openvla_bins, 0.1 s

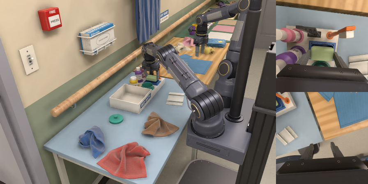R 413 -260 1619, 5 86 50, 67 -40 62, 58. L 96 -104 1661, 13 77 63, 89 19 -41, 75. Base. Camera 830, -4 -86 -50

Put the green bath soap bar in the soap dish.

128 128 128 128 128 128 134 128 128 128 128 128 128 164 128 128 128
